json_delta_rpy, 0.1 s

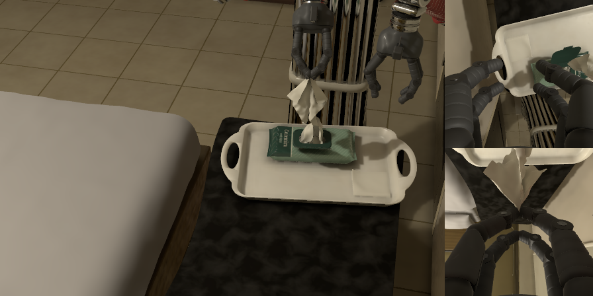R 599 5 298, 64 9 -76, -14 99 0, 0, tips 18 -5 148, 18 8 148, -18 4 147, -18 -5 147. L 598 181 269, 17 -5 -98, -9 -100 3, 42, tips 18 29 146, 18 -29 147, -18 -29 147, -18 29 147. Camera 1809 151 1114, -73 -22 -65, -25 97 -4

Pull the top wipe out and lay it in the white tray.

{"right": {"position": {"x": 10.5, "y": -1.4, "z": -2.2}, "rotation": {"roll": 0.1, "pitch": 0.6, "yaw": 0.0}}}
